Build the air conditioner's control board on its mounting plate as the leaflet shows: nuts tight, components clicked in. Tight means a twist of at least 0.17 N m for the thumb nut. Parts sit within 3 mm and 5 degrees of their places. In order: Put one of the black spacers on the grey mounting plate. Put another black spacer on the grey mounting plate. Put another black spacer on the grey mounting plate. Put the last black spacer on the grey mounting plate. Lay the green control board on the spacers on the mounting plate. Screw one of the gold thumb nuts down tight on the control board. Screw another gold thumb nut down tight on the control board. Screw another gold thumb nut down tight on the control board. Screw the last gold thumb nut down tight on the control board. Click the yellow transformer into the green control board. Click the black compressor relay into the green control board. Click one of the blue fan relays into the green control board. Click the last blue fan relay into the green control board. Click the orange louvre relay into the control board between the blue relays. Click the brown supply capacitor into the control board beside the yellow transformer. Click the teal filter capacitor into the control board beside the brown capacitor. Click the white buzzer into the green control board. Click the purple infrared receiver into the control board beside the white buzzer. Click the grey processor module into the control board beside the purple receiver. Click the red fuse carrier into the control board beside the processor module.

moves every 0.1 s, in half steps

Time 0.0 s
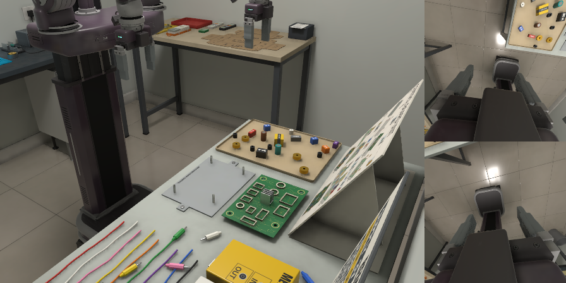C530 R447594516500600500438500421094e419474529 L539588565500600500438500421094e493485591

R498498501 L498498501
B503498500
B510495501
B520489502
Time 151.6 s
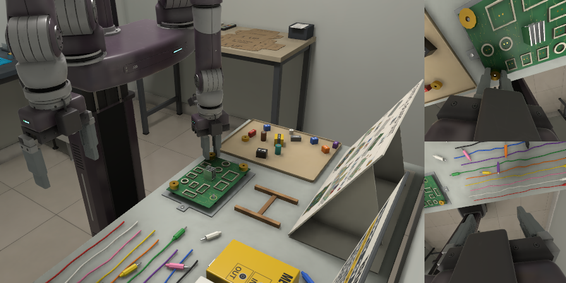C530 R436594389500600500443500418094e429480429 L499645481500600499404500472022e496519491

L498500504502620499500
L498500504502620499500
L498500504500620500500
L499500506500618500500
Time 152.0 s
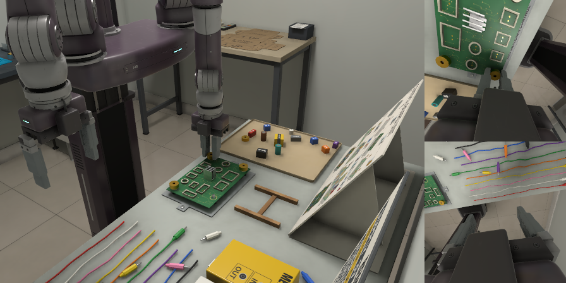C530 R436594389500600500443500418094e429480429 L498645481500600500418500558022e496518490

L501500504502618499500
L501500504502618499500
L501500504500618500500
L501500504500620500500
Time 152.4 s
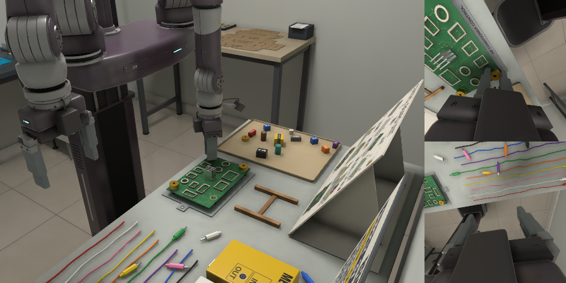C530 R436594389500600500443500418094e429480429 L498645481499600500493500600022e496519490

L501500504499620498500
L501500504499620498500
L502500503500618500500
L502500503502618499500
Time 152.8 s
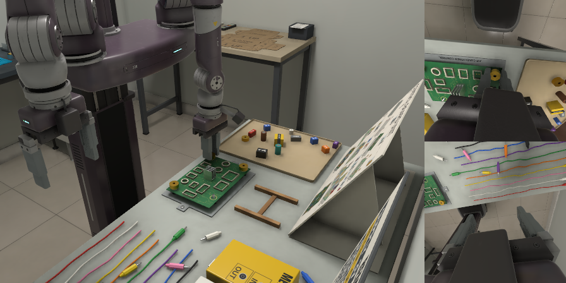C530 R436594389500600500443500418094e429480429 L498645481499600500573500568022e496519490

L502500503499620498500
L502500503499620498500
L502500503499618498500
L502500503500616497500
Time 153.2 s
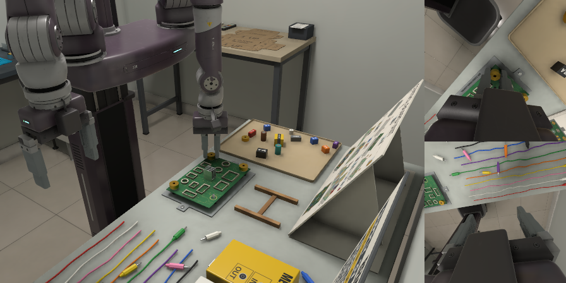C530 R436594389500600500443500418094e429480429 L498645482499600500599501487022e496519491

L501500502500600497500
L501500502502580499500
L501500502500550500500
L500498503498474501500
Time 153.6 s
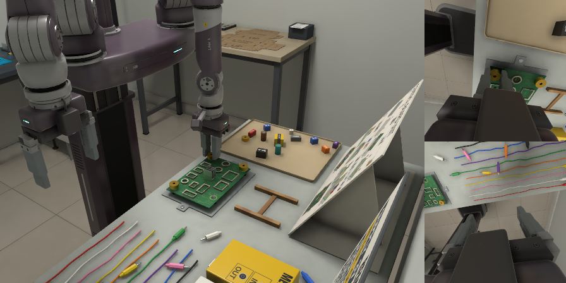C530 R436594389500600500443500418094e429480429 L499645482500600500583500445023e496519490

hold
hold
hold
hold
L498498501499510498500
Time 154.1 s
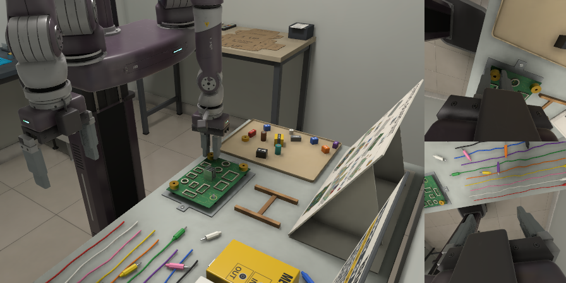C530 R436594389500600500443500418094e429480429 L498645482500600500591500458022e496519491

L500498500499520498500
L501498502500518500500
hold
hold
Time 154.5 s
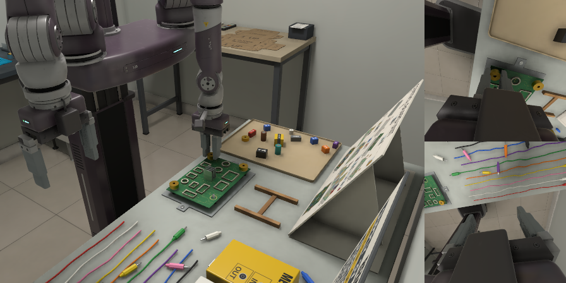C530 R436594389500600500443500418094e429480429 L498645482500600500587500451023e496519490

L500498503500504500512
hold
hold
L500500503
